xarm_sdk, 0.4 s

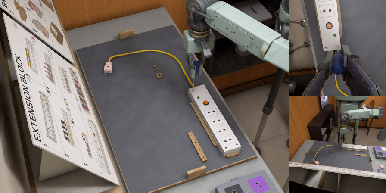R 569 4 155, 3 7 -100, 100 -5 2, 14. Base. Camera 972 861 1124, -17 -63 -76, -96 28 -2
arm.set_servo_cartesian([568.8, 3.9, 155.1, 178.7, -4.0, 87.1])
arm.set_gripper_position(97)
base.move(0.0, 0.0, 0.0)

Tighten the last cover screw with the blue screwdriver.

arm.set_servo_cartesian([572.5, 3.0, 153.0, 179.4, -4.0, 41.3])
arm.set_gripper_position(37)
